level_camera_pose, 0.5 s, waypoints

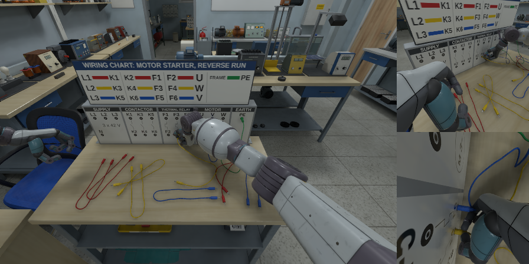R -125 645 768, -73 48 49, 51 86 -7, 0, tips 20 44 133, 28 68 137, 9 56 78. L -543 499 482, 47 87 -16, -34 1 -94, 13, tips 24 -35 133, 26 -82 136, 8 -54 93. Base. Head 0 38. Camera 1520, 0 61 79, 100 0 0
R469661442427548549551586493000t500500500i500500500m500500500 L364625370547587484466501406013t500500500i500500500m500500500 B500500500 E500500

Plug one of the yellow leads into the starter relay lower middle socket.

R469662442427548548552585493000t507522487i504477484 L364625371547587484466501406013
